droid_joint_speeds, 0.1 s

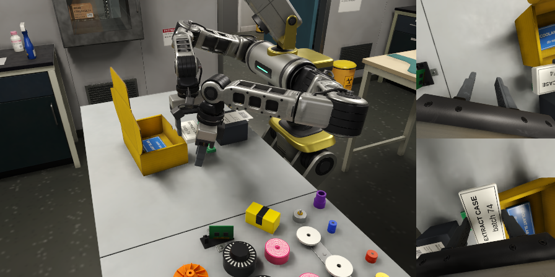R joints 110 -3 -101 78 -67 84 -12, 410 87 116, 0 0 -100, 100 -1 0, 62. L joints 116 65 -105 112 -79 79 24, 437 259 127, 20 -15 -97, -38 -92 6, 40. Torso joints 346. Base. Camera 659 970 623, -28 -81 -51, -94 34 -2

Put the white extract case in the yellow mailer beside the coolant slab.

[-0.01, 0.34, -0.19, -0.25, 0.01, 0.02, -0.85, 0.46, 0.01, 0.00, 0.01, 0.00, 0.01, 0.01, 0.00, 0.63, -0.005, 0.000, 0.000, 0.00]
